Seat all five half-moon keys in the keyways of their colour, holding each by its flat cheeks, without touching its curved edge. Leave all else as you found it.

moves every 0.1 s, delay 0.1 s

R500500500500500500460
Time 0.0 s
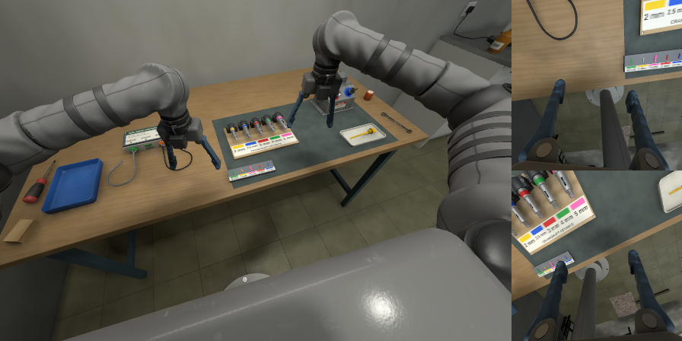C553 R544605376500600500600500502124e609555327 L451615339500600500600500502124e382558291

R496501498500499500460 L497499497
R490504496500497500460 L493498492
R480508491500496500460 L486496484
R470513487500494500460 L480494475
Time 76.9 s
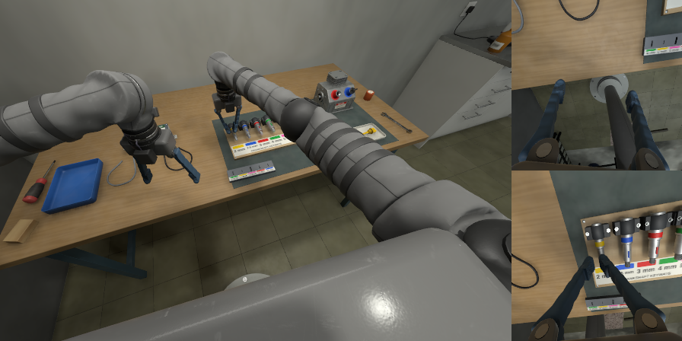C553 R471633401500600500594500534010e524568336 L438612323500600500600500502124e368554278

R518459506500500500540
R523457507500500500540
R526459509499500500540
R525463509500500500540
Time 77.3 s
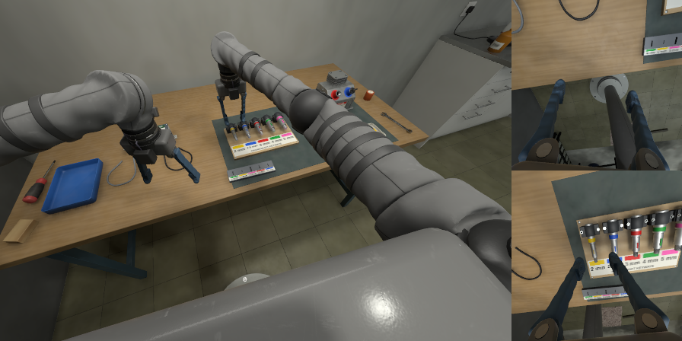C553 R478619404500600500594500534050e531563340 L438612323500600500600500502124e368554278

R522471507500500500540
R518479506500500499540
R511487503499500499540
R506493502499500499540
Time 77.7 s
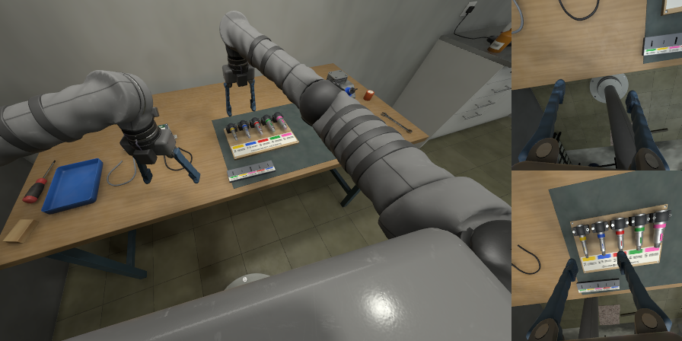C553 R484611406500600501594500534090e535561341 L438612323500600500600500502124e368554278

R502498500500500500534
R500499500500500500500
R500500500
hold
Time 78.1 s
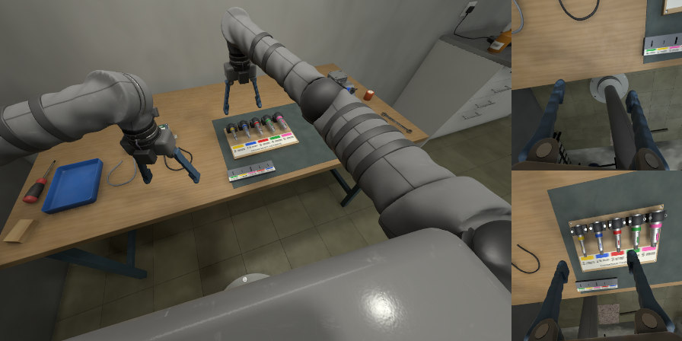C553 R485610406500600500594500534124e535559341 L438612323500600500600500502124e368554278

hold
hold
hold
hold
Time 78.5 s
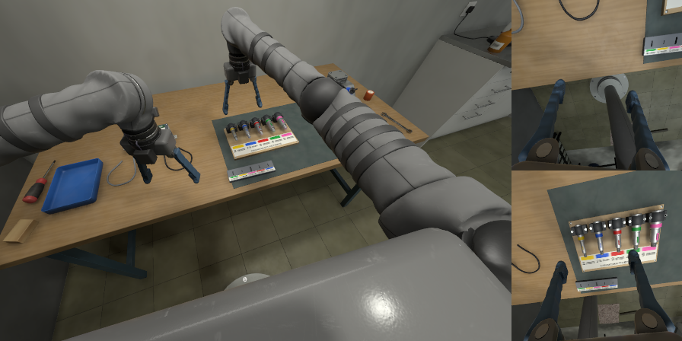C553 R484610406500600500594500534124e535559341 L438612323500600500600500502124e368554278

hold
hold
hold
hold
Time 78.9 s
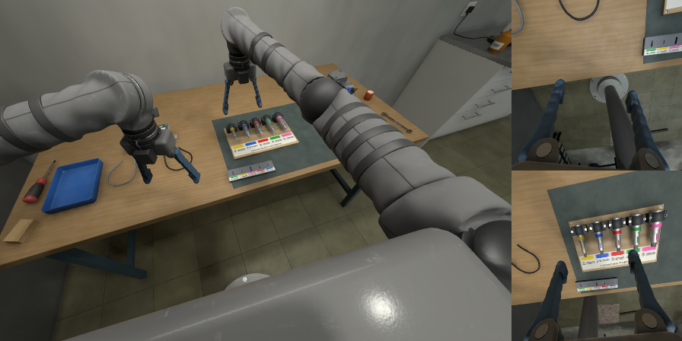C553 R484610406500600500594500534124e535559341 L438611323500600500600500502124e368554278

done
